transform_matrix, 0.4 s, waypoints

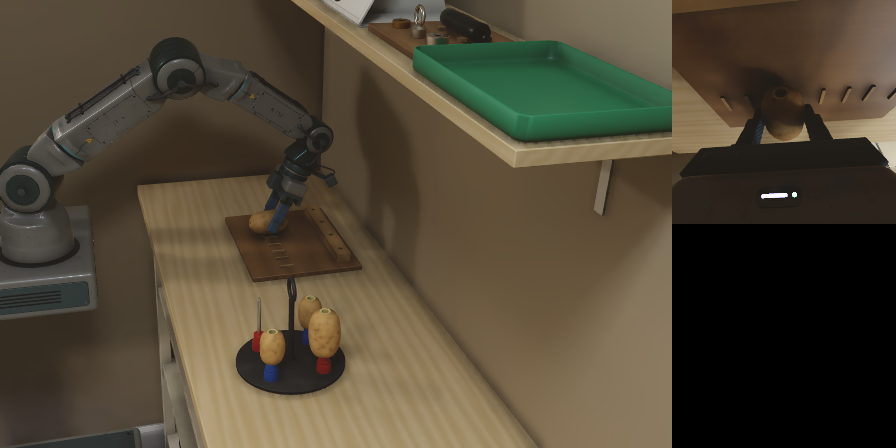R 559 8 45, -44 -1 -90, 3 -100 -1, 52. Camera 181 -1719 875, 27 86 -43, 96 -28 4
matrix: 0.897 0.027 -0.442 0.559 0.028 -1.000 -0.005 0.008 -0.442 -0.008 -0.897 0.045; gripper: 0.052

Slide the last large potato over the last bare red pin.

matrix: 0.951 0.083 -0.297 0.536 0.082 -0.997 -0.017 -0.042 -0.297 -0.008 -0.955 0.105; gripper: 0.046
